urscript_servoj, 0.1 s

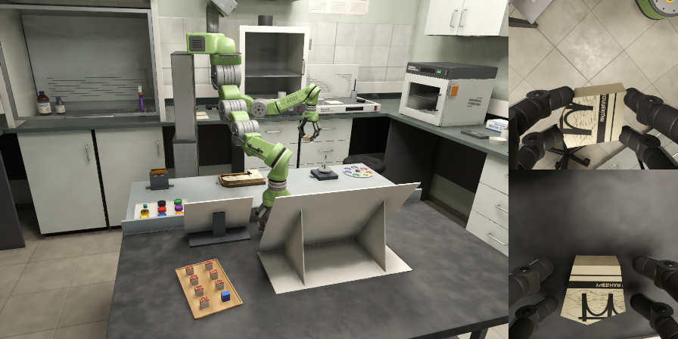R joints 76 37 24 36 139 120 65, 219 -757 27, 0 0 -100, 100 -4 0, 65, tips 18 -40 146, 18 40 147, -18 41 147, -18 -40 147. L joints -11 14 47 55 113 156 88, 568 103 95, 0 0 -100, -81 59 0, 38, tips 18 31 146, 18 -23 146, -18 -32 146, -18 30 146. Torso joints 725. Base. Camera 12 -1747 637, 12 92 -37, 99 -12 2
servoj([1.3307, 0.6470, 0.4208, 0.6282, 2.4323, 2.0882, 1.1411]) # right
rq_move(124) # right
set_thumb([0.018, -0.040, 0.146]) # right
set_index([0.018, 0.040, 0.147]) # right
set_middle([-0.018, 0.041, 0.147]) # right
set_ring([-0.018, -0.040, 0.147]) # right
servoj([-0.1876, 0.2443, 0.8168, 0.9573, 1.9743, 2.7216, 1.5299]) # left
rq_move(178) # left
set_thumb([0.018, 0.031, 0.146]) # left
set_index([0.018, -0.023, 0.146]) # left
set_middle([-0.018, -0.032, 0.146]) # left
set_ring([-0.018, 0.030, 0.146]) # left
set_torso([0.725])
set_base([0.000, 0.000, 0.0000])

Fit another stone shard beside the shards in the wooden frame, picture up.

servoj([1.3313, 0.6461, 0.4213, 0.6289, 2.4323, 2.0880, 1.1405]) # right
rq_move(143) # right
set_thumb([0.018, -0.035, 0.146]) # right
set_index([0.018, 0.036, 0.147]) # right
set_middle([-0.018, 0.036, 0.147]) # right
set_ring([-0.018, -0.036, 0.147]) # right
servoj([-0.1877, 0.2438, 0.8189, 0.9565, 1.9730, 2.7229, 1.5288]) # left
rq_move(208) # left
set_thumb([0.018, 0.017, 0.143]) # left
set_index([0.018, -0.005, 0.139]) # left
set_middle([-0.018, -0.011, 0.140]) # left
set_ring([-0.018, 0.012, 0.141]) # left
